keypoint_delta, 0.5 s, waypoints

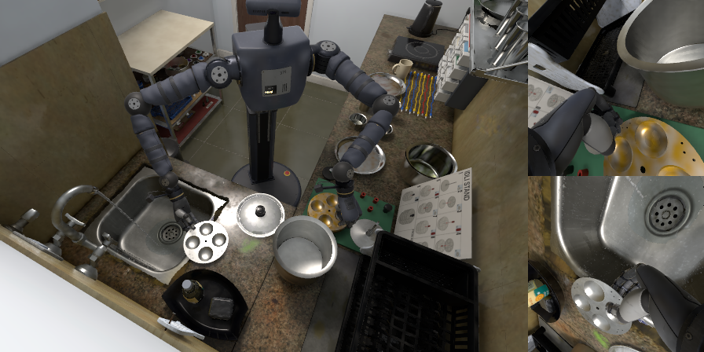R -283 1009 457, 71 17 -69, -33 94 -10, 20, tips 17 30 124, 21 66 125, 3 64 125, -12 60 121, -28 63 109. L 309 934 451, 1 100 0, -34 0 94, 0, tips 21 -44 80, 18 -48 125, 6 -44 75, -10 -40 66, -22 -39 60. Base. Camera 1028, 1 81 59, 100 -1 0

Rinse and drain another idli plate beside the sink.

R485483536494505491491514498t498500500i500498500m501501500r500504501l500503500 L502500502498500497498500497t500500500i500499500m500499499r500500500l500500500 B500500500
